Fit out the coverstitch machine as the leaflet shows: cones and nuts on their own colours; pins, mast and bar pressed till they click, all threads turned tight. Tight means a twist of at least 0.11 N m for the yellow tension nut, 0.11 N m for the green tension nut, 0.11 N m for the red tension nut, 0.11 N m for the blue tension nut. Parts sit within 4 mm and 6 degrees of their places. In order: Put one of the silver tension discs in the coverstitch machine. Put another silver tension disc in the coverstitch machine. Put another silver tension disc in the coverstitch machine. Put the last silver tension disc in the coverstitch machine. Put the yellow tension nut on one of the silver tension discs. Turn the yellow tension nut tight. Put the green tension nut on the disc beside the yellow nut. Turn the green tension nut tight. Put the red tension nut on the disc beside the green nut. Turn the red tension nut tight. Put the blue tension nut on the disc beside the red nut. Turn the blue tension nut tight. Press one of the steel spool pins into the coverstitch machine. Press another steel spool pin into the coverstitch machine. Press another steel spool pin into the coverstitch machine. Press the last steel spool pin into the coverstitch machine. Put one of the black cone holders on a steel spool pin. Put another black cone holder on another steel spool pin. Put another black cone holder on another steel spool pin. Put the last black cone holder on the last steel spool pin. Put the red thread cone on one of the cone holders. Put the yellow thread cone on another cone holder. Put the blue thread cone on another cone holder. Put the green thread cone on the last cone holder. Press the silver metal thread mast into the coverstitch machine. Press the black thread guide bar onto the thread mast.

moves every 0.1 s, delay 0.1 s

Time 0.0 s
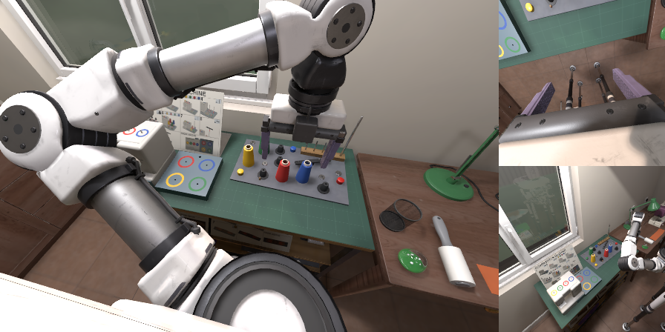C549 R524566318500600500598500481110e440534299 E512549

hold
B503503500
B511510500
B522519500
B532527500
B538533499
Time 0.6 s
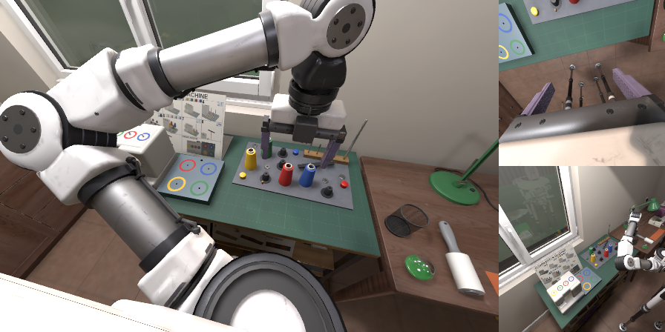C549 R524566318500600501598500481110e441534297 E512549

B541536499
B540535499
B536531500
B529525500
B519516500
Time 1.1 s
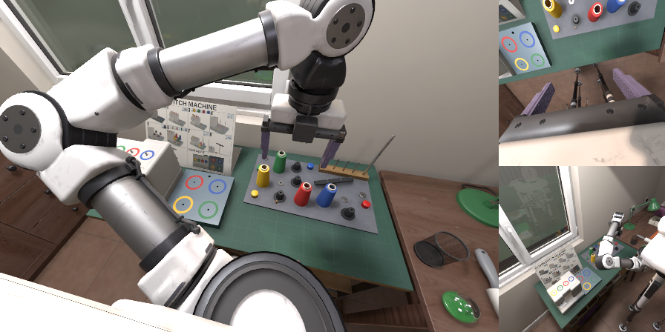C549 R524566318500600500598500481110e441534296 E512549

B508507500
hold
hold
hold
hold
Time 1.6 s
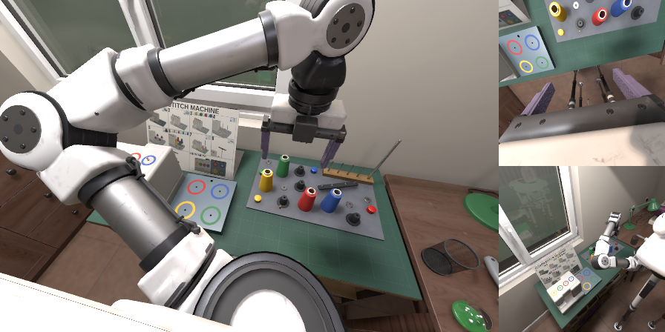C549 R524566318500600500598500481110e440534299 E512549

hold
hold
E498499
E484491
E463479
E448470
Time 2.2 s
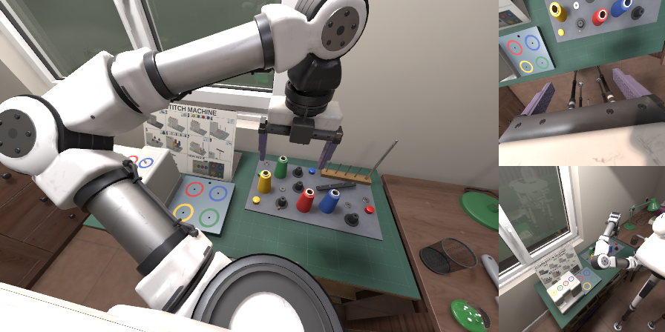C548 R521566318500600500599500484110e438534296 E511548

E454473
hold
hold
hold
hold
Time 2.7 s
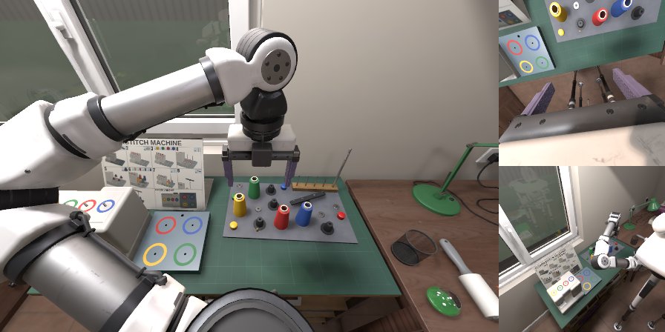C542 R505568318500600500600500502110e427536282 E500542

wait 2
R500501502
R498504511
R495507523500499500500
R492515535499498500500
R491522543500498500460e503511515
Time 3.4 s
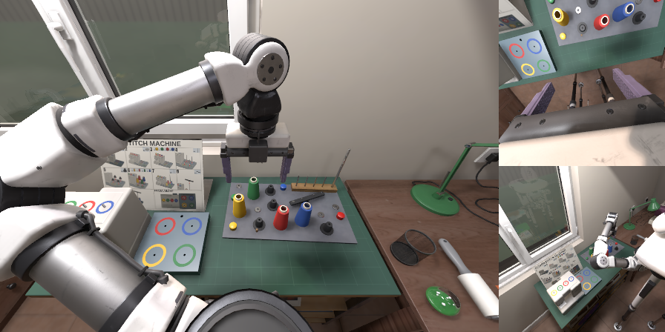C542 R504570325500600500600500503110e428537284 E500542

R490526546500497500460e503512516
R490528547501496500460e504513517
R490531547501495500500e504515518
R490532547501495500460e506515519
R491533546501495500460
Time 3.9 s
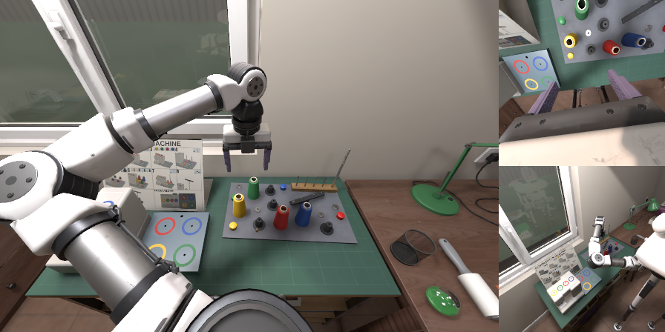C542 R498585349500600499600500510086e429544293 E500542

R491534544501495500466
R491535543501494500500
R491537543501494500500
R491539541501494500500
R492540540501494500500
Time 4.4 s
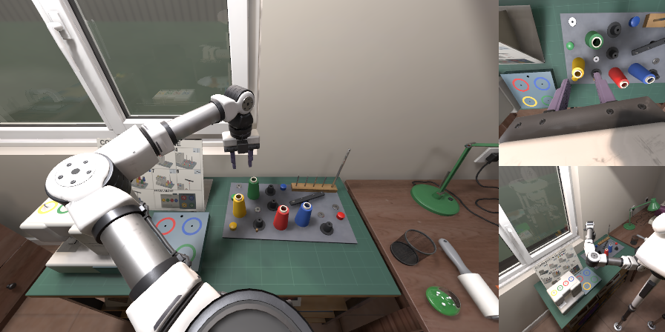C542 R492604372500600499598500520044e434554304 E500542

R492542538501494500500
R493544536501495500500
R493546532501496500500
R494548528501496501500
R496548522501496501500
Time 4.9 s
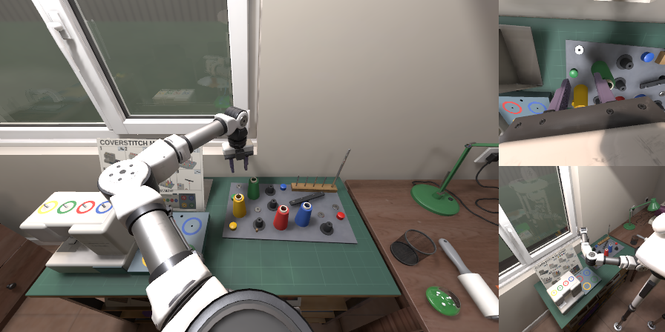C542 R488627390500600499596500529044e440566313 E500542

R497546517501497500500
R498538510501498500500
R500527504
R500514501501499500500
hold
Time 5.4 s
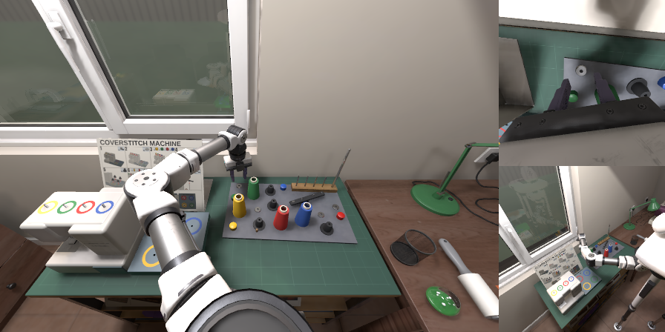C542 R486646396500600500595501532044e444576318 E500542

hold
hold
hold
R499516501
R498531501
R499529500
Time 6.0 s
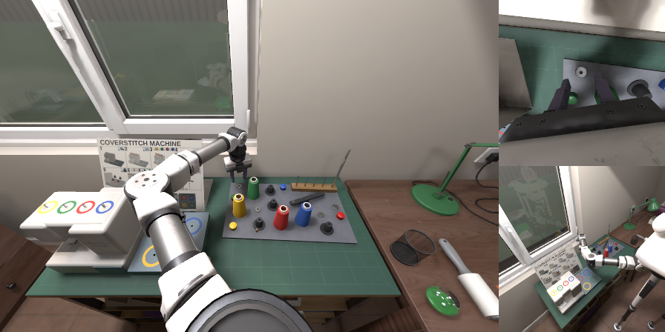C542 R486649397500600500594500533044e444578318 E500542

R500515500
R500507500
R500507500
hold
R500503500
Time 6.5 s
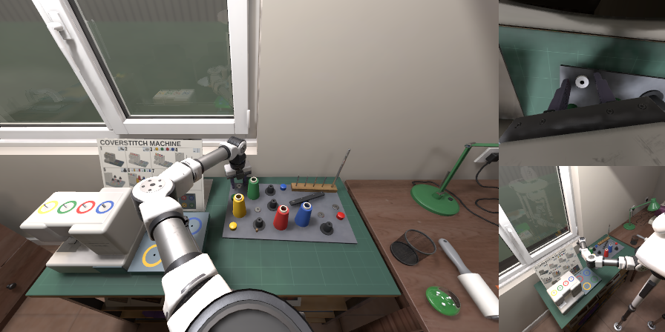C542 R486658397500600500594500533045e445583318 E500542

hold
hold
R501501499
R501500499499500500495
hold
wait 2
